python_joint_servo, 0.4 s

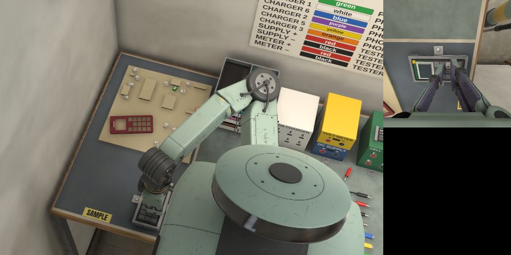R joints -7 101 -72 144 -69 92 -116, 264 268 51, 0 0 -100, -100 1 0, 13. Torso joints 577. Base. Camera -330 93 1525, 50 9 -86, 26 -97 5
arm.servo_j([-0.128, 1.757, -1.249, 2.515, -1.203, 1.602, -2.023])
arm.gripper.move(0.013)
torso.move(0.577)
base.move(0.000, 0.000, 0.000)

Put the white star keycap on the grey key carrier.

arm.servo_j([0.003, 1.757, -1.252, 2.346, -1.215, 1.660, -2.053])
